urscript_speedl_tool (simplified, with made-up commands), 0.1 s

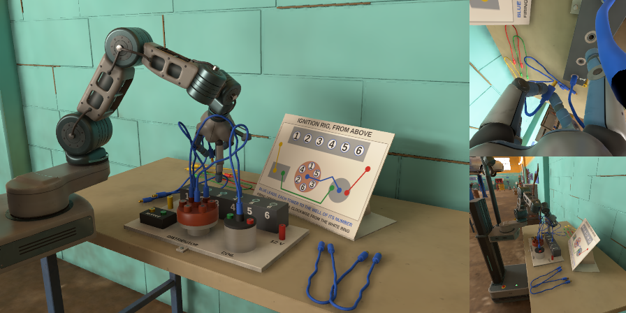R -77 355 1328, -17 81 56, -96 0 -29, 9, tips 0 -13 156, 98 0 156, 0 15 157, -97 0 156. Base. Camera 529, -1 27 96, 100 2 0

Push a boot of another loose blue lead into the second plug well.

speedl(in_tool([0.130, 0.058, 0.027, 0.02, -0.31, -0.03]), a=5)
rq_move(255)
set_thumb([0.000, 0.000, 0.000])
set_index([0.000, 0.000, 0.000])
set_middle([0.000, 0.000, 0.000])
set_ring([0.000, 0.000, 0.000])
set_base([0.000, 0.000, 0.00])
